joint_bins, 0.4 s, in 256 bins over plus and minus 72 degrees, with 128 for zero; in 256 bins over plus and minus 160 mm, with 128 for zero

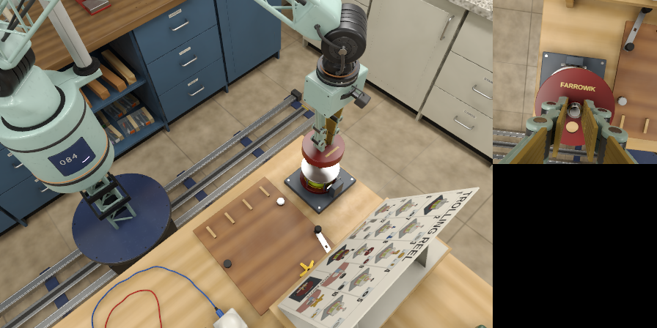R joints -38 46 82 0 53 39, 740 543 234, 0 -1 -100, -1 -100 1, 22. Torso joints 234. Camera 1101 29 1056, -45 31 -83, 65 75 -7

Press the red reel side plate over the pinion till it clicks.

127 131 129 128 124 129 0 128
